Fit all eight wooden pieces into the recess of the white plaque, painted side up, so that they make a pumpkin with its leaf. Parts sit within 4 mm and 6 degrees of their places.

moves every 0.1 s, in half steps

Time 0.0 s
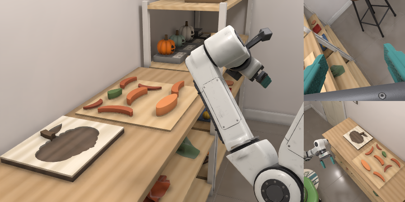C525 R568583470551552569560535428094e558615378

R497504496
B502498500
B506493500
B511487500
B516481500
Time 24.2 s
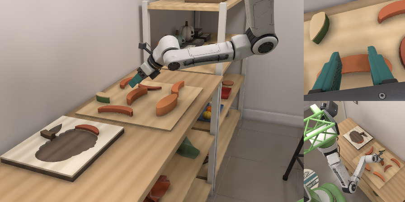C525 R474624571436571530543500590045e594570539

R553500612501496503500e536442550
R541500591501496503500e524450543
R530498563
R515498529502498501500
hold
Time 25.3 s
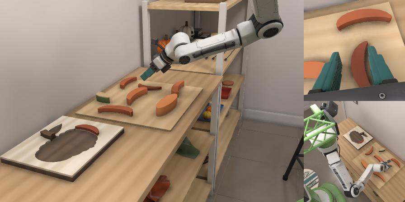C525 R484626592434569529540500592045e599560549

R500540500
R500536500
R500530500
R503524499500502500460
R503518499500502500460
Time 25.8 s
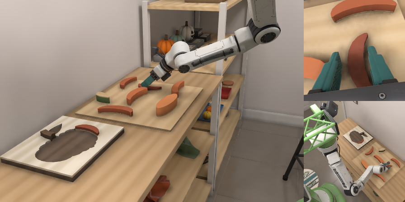C525 R484635592434569529540500592045e597564546

R502510501500500500460
hold
hold
R500500500500500500464
hold
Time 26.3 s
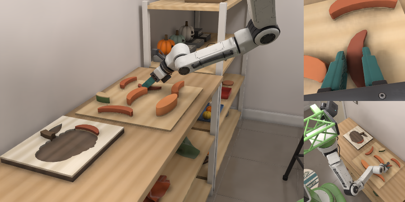C525 R484636592434569529540500592028e596565545

hold
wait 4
R500470500e510488507
R496440494e517478515
R484428468e515482510
R469438434498498499500e504502495
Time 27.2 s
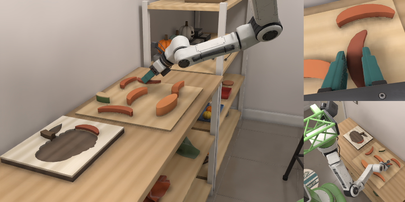C525 R483626589434569529540500592028e599562547

R456462406
R446486390
R442498381501498498500
R442500381e453554451
R442502379498498499500e448552446
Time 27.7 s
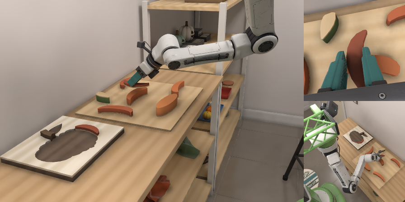C525 R469622561435570528539500592028e591573537

R442500379498498499500e445550447
R443500382e441546447
R443500382501498498500e437542441
R442500379
R442502379498498499500
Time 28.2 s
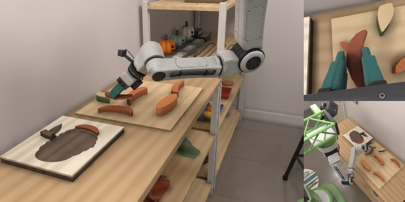C525 R454622529435571526537500593028e575585521

R444500380498498499500
R444500380
R444500380500498500500
R443500382
R443500382499498497500
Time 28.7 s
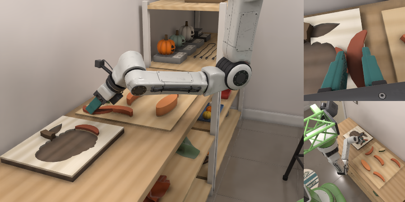C525 R439622496435572525536500593028e558591496

R444500380
R444500380500498500500
R443498382500496500500e446476390
R444498380e444468391
R446502381498498499500e445462403
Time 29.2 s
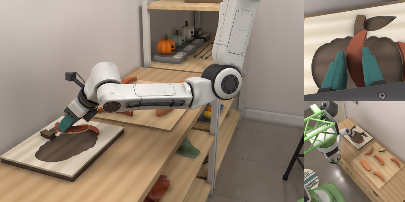C525 R423622464436573523534500594028e543587465

R451514399
R463526420500498500500
R480536453
R493538483
R500526500
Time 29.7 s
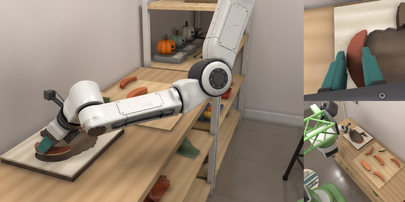C525 R415629447436573523533500594028e533580454

R502510501
R502502501
hold
hold
hold
R500502500
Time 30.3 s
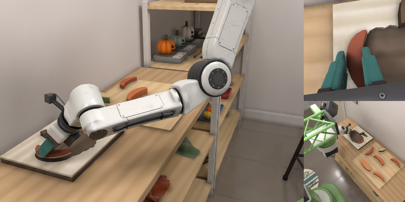C525 R415631447436573522533500594028e533580454

R499506502
R499508502
R502510501
R500508500
R494506499
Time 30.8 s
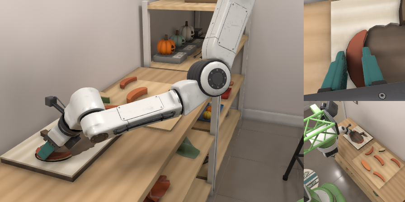C525 R415633447436573522533500594028e532580455

R492502498
R498504499502500505500
R499506497502500510500
R501508494503498508500
R501506494502498505500
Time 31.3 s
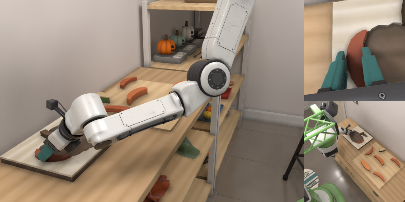C525 R414635446432570524533500594028e532580455

hold
hold
R501500498500500500510
R501500498500500500509
hold
hold
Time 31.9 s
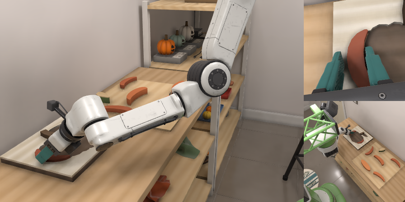C525 R414635446432569524533500594038e533580455

R499494502
R501470507498502499500
R505444518498506495500e509498491
R514446560493516483500e501496489
R524464602487528472507e487494496
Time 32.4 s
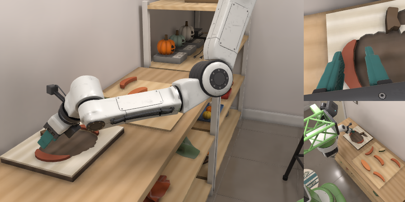C525 R416625455440575526540501591037e534580454

R531484630482536467500e473490500
R535496634481540466500e463486504
R539506636480540468500e456484508
R542506635479540470500e450484512
R543506633477540474500e445482518
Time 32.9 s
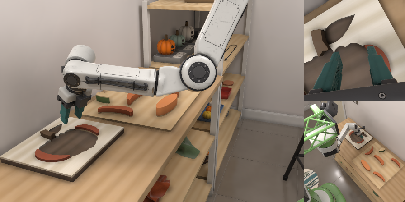C525 R426625490473593525570501572044e524577456

R541504633477540478500e441478527
R542504631478538481500e439476535
R542504629479538483500e437476543
R540502630479540488500e437476552
R538500629482540491500e438474564
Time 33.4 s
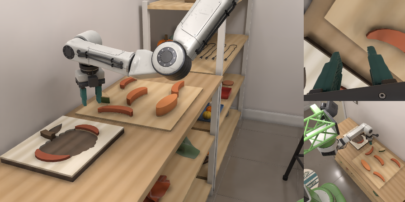C525 R437626525494599511591501542044e508571466

R536500628484538492500e443472573
R538500629487538494500e446470581
R537500631490538497500e454472587
R535500630492538498500e461470595
R534500632496540500500e470470599
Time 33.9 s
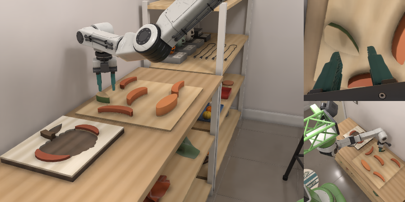C525 R447627560500600500600500507044e495563488

R534498634497540501500e478466602
R534498632500538500500e487464607
R534500632502538501500e495460613
R534500632502538501500
R534500627502538501500
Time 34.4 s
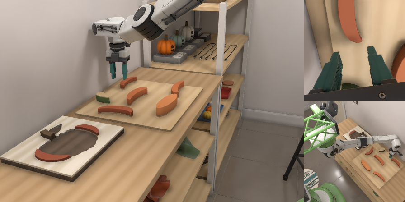C525 R456627595500600499596500472044e492552519

R529498607502532501500
R520498578502522501500
R509500542502512501500
hold
R498500499
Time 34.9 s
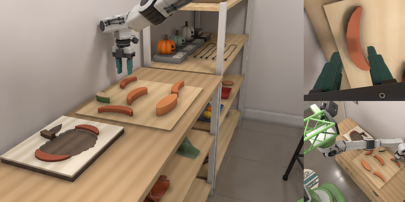C525 R460627609500600500591500458044e497543539

hold
R500502500
R500518500
R500532500
R500538500
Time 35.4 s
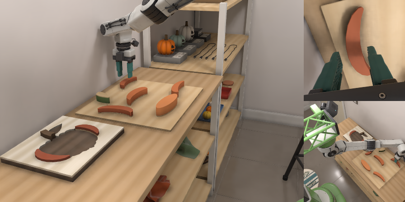C525 R460631609500600500591500458044e498543541

R497532501500498500460
R495520502502498501460e516474536
R497510501502500501460e504486515
R503510499e497496505
R507508499498502499500e499504497
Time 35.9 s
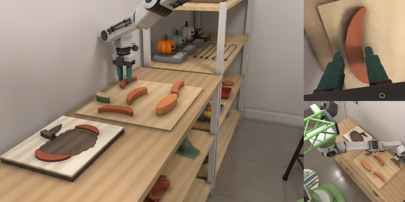C525 R460636609500600501591500458032e502538548

R503504499498500499464e500512491
hold
hold
hold
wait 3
R496482498
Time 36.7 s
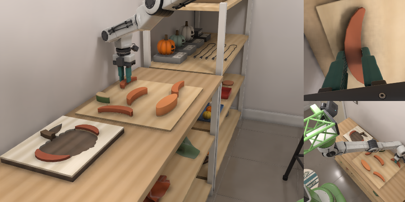C525 R460636609501600500591499459027e501539547

R498466499
R504458497e497548454
R499452479500508500500e487540443
R492446456500516500500e478542425
R489454430501526498500
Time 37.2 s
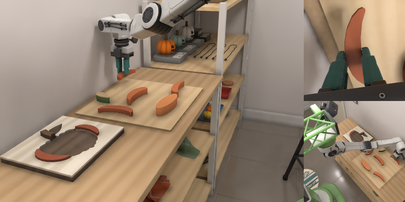C525 R458624603499600501587501451027e499552533

R484474404501536498500e485550397
R478492383501544498500e489546388
R478502374499548497500e497542390
R478502374499548497500e505538398
R476502373499548497500e509530402
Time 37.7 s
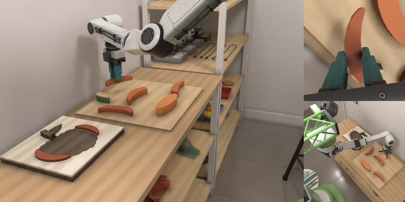C525 R453622572501600502561501421027e498565504

R474502373499548497500e512522406
R476502373499548497500e512518410
R476502373499546497500e515512414
R475500373499546497500e515508418
R475500373499548497500e516502421
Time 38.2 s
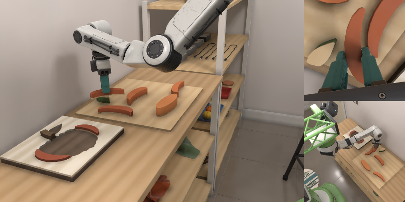C525 R446622539503600501521500402027e502569481

R476500373499548497500e515498423
R475500375499548497500e513492426
R475500375499546497500e512488428
R477500376499546497500e510484432
R475500375499548497500e510480434
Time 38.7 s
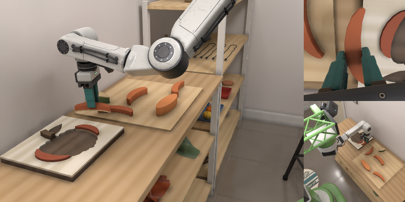C525 R440623505505600499478500403027e506567461

R476504382498546499500e509478440
R480510397500538500500
R487520421500530500500
R492528456500516500500
R496530485498506499500
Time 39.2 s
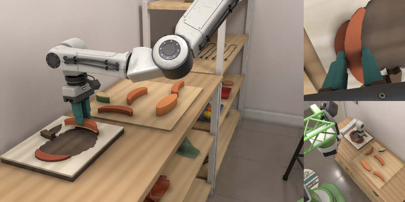C525 R436628485505600498453500412027e508564450

R499518497
hold
hold
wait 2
R499502502
R499504502
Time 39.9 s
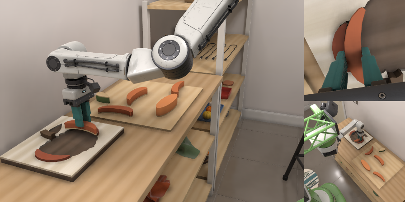C525 R436629485505600497452500412027e508564451

R499506502
R500504500
R500504500
R500506500
R500506500
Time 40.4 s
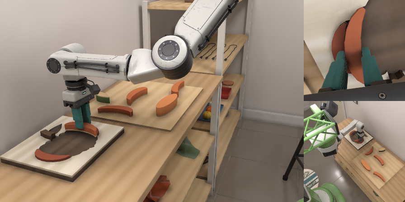C525 R435631485505600497452500412027e508565452

R500506500
R500508500
R500508500
R496506503
R494504504501500503500
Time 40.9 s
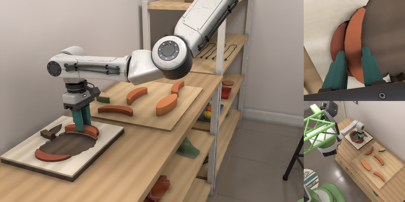C525 R435633485505600497452500412027e507565453

R497504501504500506500
R501506503505500509500
R503506504504500506500
R505506504503500504500
hold
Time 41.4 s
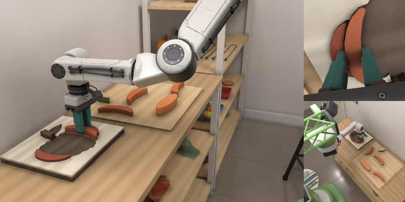C525 R435635485500600500453500412027e511567452

hold
R503500504500502500510
R503500504500502500509
hold
hold
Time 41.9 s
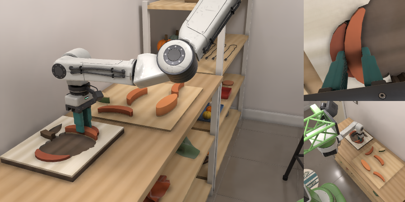C525 R435635485500600499453499412027e511567452

hold
hold
hold
R502482501
R505460507501498498500
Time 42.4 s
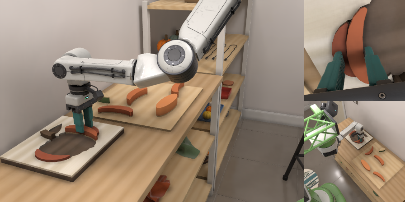C525 R436634486500600500452500412036e511567452

R518454533500494500500
R533464565500492500512e506510510
R544480588500490500500e507518523
R549494592500488500500e509522533
R552502596500488500500
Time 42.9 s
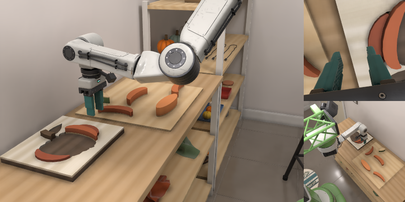C525 R445626503500600500460500409046e513571455

R550502595501488498500
R549502592501488498500
R547500591500488500500
R542500578500490500500
R531500559500494500500e499508526
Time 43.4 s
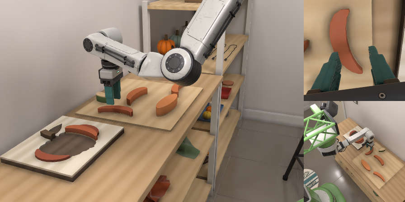C525 R457626527500600500470500405048e515576467

R518500533500496500500e497502512
hold
hold
R500500500
hold
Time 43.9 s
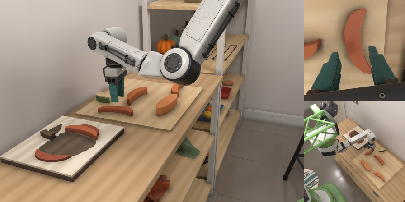C525 R459627531500600500471500404048e514576469

R500514500
R500532500
R502538501
R502536501502500501460
R500528500502500501460
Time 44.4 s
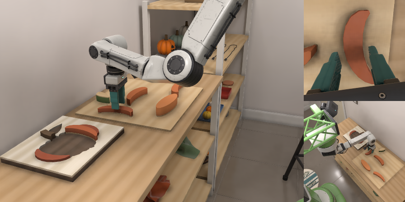C525 R460635531500600500472500404048e516578470

R500518500500500500460
R500510500500500500460
R500504500500500500463
hold
hold
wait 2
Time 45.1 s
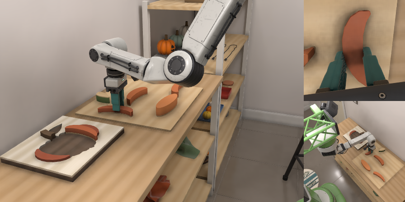C525 R459636531500600500472500404031e517578471

R500468500
R499438497500496500500
R488428479500476500500
R478440458500454500500e495492482
R473464445500440500500
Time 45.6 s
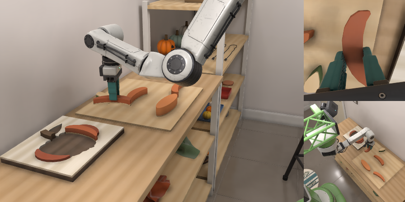C525 R456622525500600501494500400031e516577468

R471488440500434500500
R469500439499430502500
R468502438499430502500
R469502439499430502500
R468500438497430501500e502498492
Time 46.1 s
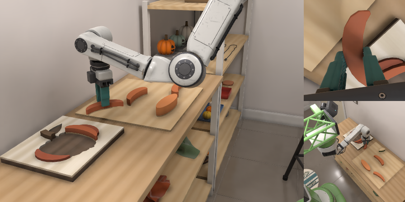C525 R448622509499600500556500417031e519579467

R468498438497432501500e495496491
R468500438500432500500e496496494
R469500439500432500500e495496496
R469500439497430501500e492492494
R469500439497430501500
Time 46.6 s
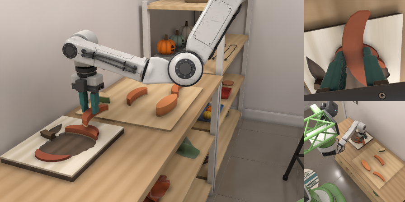C525 R439622492500600498595500468031e518577465

R469500439499432502500
R469500441499432502500
R467500440497430501500
R468498438498430499500
R469498439500432500500
